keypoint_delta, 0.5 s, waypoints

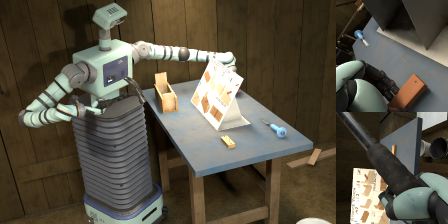R -346 697 1675, 57 -32 76, 72 65 -26, 0, tips 33 56 80, 18 29 62, -2 29 60. L 332 937 2242, 8 100 -2, -16 4 99, 20, tips 12 -22 104, 18 -54 105, 3 -54 105. Base. Camera 973, -3 42 91, 100 8 0

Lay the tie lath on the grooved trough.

R501498499497501502498500502t497507496i500498491m499502491 L489477502521498482515498510t502482495i500510497m500506497 B500501500
